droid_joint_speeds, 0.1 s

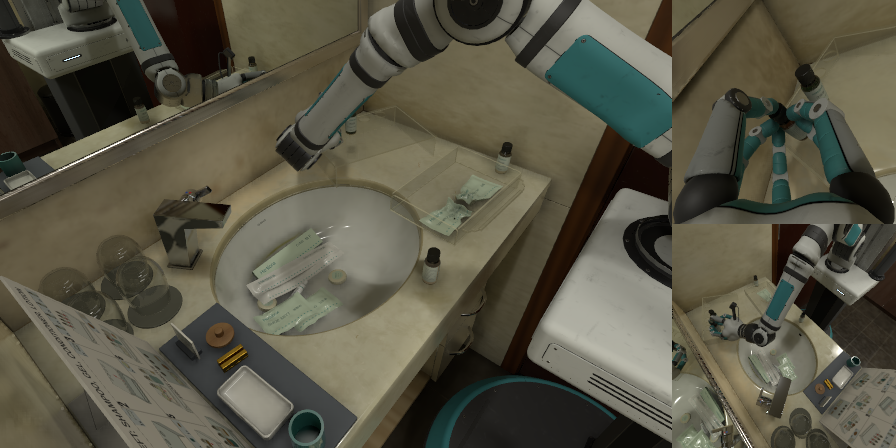R joints -10 54 86 86 -64 138, 767 -98 919, 48 -83 -30, -16 25 -95, 29, tips 0 -24 145, 15 -2 144, 17 13 145, -18 12 145, -15 -3 144. Torso joints 643. Base. Camera 149 565 1416, 50 -54 -68, -76 -65 -4

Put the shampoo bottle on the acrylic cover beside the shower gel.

[0.00, 0.00, 0.00, 0.00, 0.00, 0.00, 0.81, 0.000, -0.014, 0.010, 0.000, 0.000, 0.000, 0.000, 0.000, 0.000, -0.011, -0.001, 0.000, 0.000, 0.000, 0.000, 0.000, 0.000, 0.000, 0.00]
